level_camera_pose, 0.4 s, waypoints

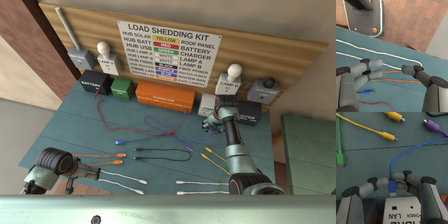R 224 765 360, -1 100 -2, -97 0 25, 7, tips 0 -15 130, 12 6 130, -12 13 131. L -340 740 136, 0 100 0, -100 0 0, 36, tips 0 27 130, 12 -26 131, -12 -26 130. Base. Head 0 58. Camera 817, 0 85 52, 100 0 0
R556691340499600498403500525007t500500500i500500500m500500500 L415685284500600500400500500036t500500500i500500500m500500500 B500500500 E500500

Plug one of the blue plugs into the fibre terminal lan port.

R558696348499600498403500524000t500520486i500483489m500482490 Lt500500501 E499499
